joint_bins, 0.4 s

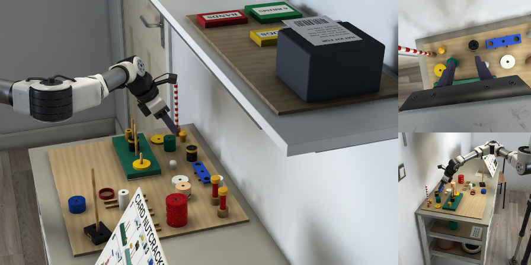R joints 56 94 -99 108 -114 63 59, 827 -13 124, 50 2 -87, 3 -100 0, 47. Torso joints 677. Base. Camera 351 -1685 1044, 28 83 -48, 95 -32 -1

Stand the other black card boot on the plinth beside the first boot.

127 120 123 101 148 104 62 109 128 128 128 128
